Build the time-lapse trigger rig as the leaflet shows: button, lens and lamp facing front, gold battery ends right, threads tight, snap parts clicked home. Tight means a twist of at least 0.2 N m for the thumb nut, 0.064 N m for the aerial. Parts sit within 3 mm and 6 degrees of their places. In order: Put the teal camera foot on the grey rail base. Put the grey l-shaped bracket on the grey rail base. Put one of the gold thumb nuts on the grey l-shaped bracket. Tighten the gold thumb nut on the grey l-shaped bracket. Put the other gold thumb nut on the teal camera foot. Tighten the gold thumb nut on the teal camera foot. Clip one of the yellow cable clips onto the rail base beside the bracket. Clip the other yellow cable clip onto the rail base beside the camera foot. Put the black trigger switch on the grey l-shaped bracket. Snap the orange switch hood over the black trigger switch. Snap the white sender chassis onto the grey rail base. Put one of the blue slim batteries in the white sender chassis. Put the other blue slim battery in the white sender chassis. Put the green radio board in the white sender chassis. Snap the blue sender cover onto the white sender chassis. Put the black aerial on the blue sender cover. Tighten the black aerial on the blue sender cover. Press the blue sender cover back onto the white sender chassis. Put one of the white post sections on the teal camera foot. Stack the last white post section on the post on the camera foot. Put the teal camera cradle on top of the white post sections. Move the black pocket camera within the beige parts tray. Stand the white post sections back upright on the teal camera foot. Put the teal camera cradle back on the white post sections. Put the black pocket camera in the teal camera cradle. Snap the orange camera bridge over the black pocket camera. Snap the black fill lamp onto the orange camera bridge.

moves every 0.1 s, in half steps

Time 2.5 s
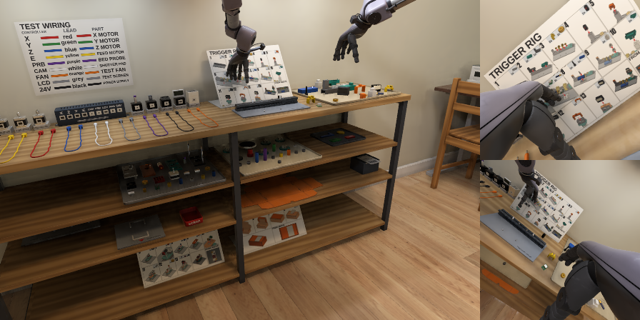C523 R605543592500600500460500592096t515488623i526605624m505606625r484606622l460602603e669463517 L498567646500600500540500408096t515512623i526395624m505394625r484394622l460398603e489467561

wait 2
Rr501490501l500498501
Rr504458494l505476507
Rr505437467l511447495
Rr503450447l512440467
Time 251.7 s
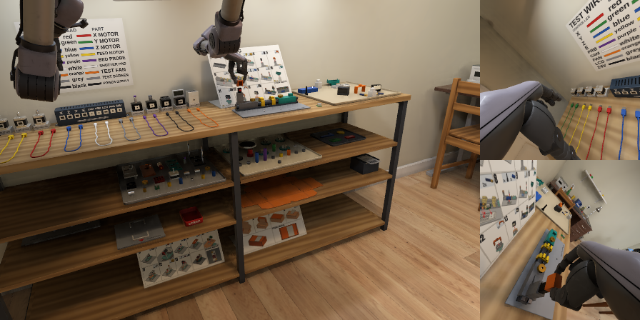C523 R495564619504598480599499516010t515529624i522563625m505545562r488543556l472540551e484517544 L331528534474597502593525472096t515512623i526395624m505394625r484394622l460398603e368532456

hold
R498500499
R497500498500502496500
R497502498500504496500
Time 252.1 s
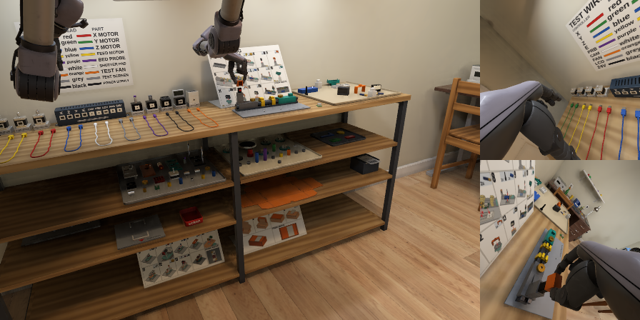C523 R495564619506598480599497515010t515529624i522563625m505545562r488543556l472540551e483517544 L331528534474597502593525472096t515512623i526395624m505394625r484394622l460398603e368532456

R496504500502504497500
hold
hold
hold
R500502500498500499500
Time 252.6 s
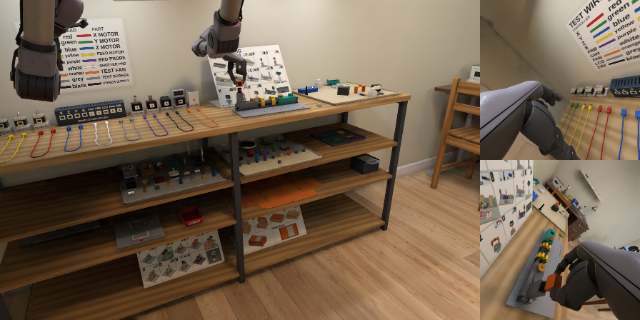C523 R495565619506598481599496514010t515529624i522563625m505545562r488543556l472540551e483516544 L331528534474597502593525472096t515512623i526395624m505394625r484394622l460398603e368532456

R500506500
R499508502
R500508500
R498504499501500498500
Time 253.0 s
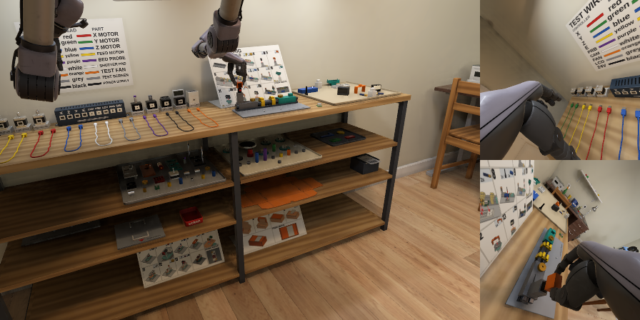C523 R494566619507598480599496514010t515529624i522563625m505545562r488543556l472540551e482516545 L331528534474597502593525472096t515512623i526395624m505394625r484394622l460398603e368532456

hold
R500500500
hold
R500502500
R500512500
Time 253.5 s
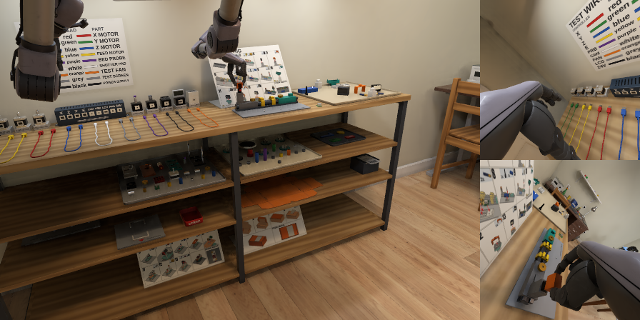C523 R494566619508598480599495514010t515529624i522563625m505545562r488543556l472540551e482516545 L331528534474597502593525472096t515512623i526395624m505394625r484394622l460398603e368532456

R500522500
R500524500
R500522500
R500516500
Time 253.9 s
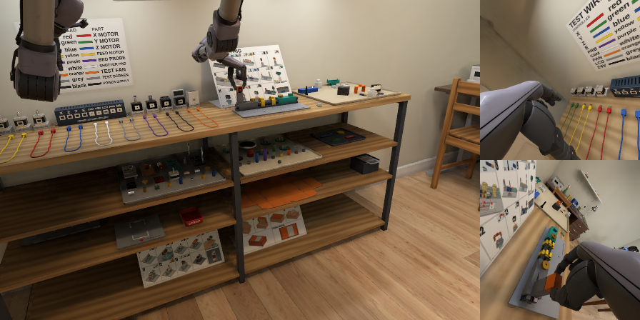C523 R494571619508598480599495514010t515529624i522563625m505545562r488543556l472540551e482516545 L331528534474597502593525472096t515512623i526395624m505394625r484394622l460398603e368532456

hold
R501508498
hold
R501502498t508527490i498472487
R501498498
R500498500
